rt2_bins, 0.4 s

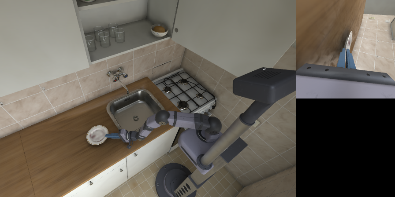R 518 504 937, 64 70 -32, 21 24 95, 4. Camera -98 654 2131, 49 -41 -77, -57 -82 7

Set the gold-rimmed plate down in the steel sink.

0 127 127 134 128 128 128 254
